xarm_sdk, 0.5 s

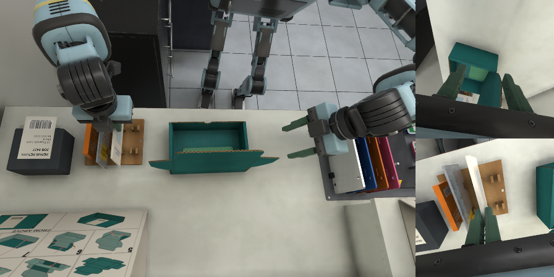R 601 -369 121, 0 -1 -100, -13 99 -1, 4. L 595 71 146, 7 -50 -86, 98 20 -4, 60. Base. Camera 815 -179 724, -33 7 -94, -9 99 10
right.set_servo_cartesian([601.2, -368.8, 121.3, -179.4, 0.2, -172.7])
right.set_gripper_position(31)
left.set_servo_cartesian([595.2, 70.6, 146.0, -177.2, 30.2, 103.1])
left.set_gripper_position(466)
base.move(0.0, 0.0, 0.0)

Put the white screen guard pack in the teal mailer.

right.set_servo_cartesian([588.5, -274.8, 161.0, -174.5, 2.5, -141.8])
left.set_servo_cartesian([595.0, 71.1, 146.0, -177.2, 30.2, 103.1])
base.move(0.1, -0.1, 0.0)
